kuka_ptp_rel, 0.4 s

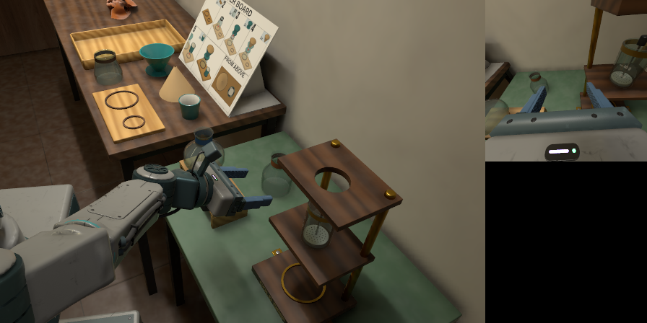R joints 64 61 80 142 17 -45 107, 560 72 943, 85 33 -40, 37 -93 1, 80. Torso joints 464. Base. Camera 421 -467 1507, 15 73 -67, 99 -16 5

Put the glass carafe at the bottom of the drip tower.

PTP_REL {A1 -15.28, A2 12.90, A3 -5.87, A4 -4.69, A5 -14.52, A6 -10.65, A7 -0.83}
